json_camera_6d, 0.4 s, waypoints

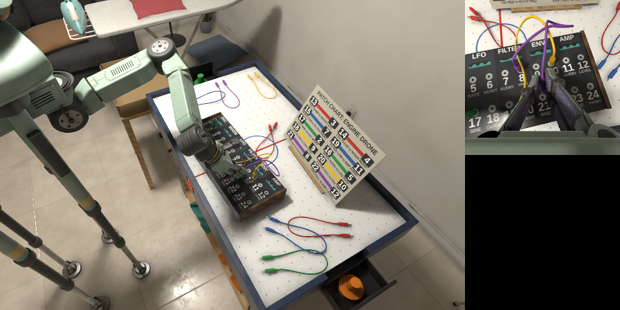R 22 52 994, 54 37 76, 32 74 -59, 11. Base. Camera 1660, 0 -63 -78
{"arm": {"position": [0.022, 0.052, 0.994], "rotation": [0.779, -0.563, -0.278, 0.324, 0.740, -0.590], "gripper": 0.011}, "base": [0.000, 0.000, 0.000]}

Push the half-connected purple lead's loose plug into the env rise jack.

{"arm": {"position": [0.011, 0.059, 0.996], "rotation": [0.783, -0.555, -0.281, 0.314, 0.742, -0.592], "gripper": 0.007}, "base": [0.000, 0.000, 0.000]}
